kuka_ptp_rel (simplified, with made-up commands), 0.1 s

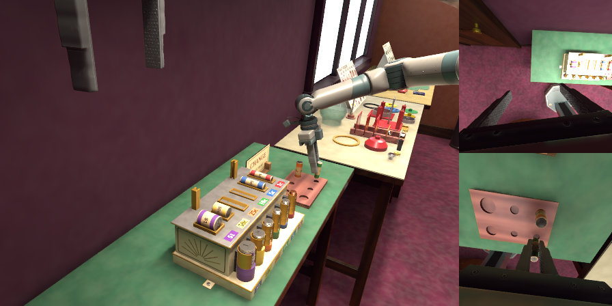R joints 55 64 -78 84 85 -83 -150, 487 -515 60, -29 5 -96, -19 -98 1, 17. L joints 121 38 -101 63 -72 108 -155, 687 373 585, 0 0 -100, 0 -100 0, 128. Torso joints 872. Base. Camera 431 725 673, 29 -86 -43, -94 -33 4

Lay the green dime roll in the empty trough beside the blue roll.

R: PTP_REL {A1 0.50, A2 0.73, A3 0.68, A4 4.98, A5 -2.75, A6 1.14, A7 4.57}
R: GRIP(0.0)
L: PTP_REL {A1 -0.05, A2 -0.09, A3 -0.01, A4 -0.18, A5 -0.02, A6 0.00, A7 -0.10}
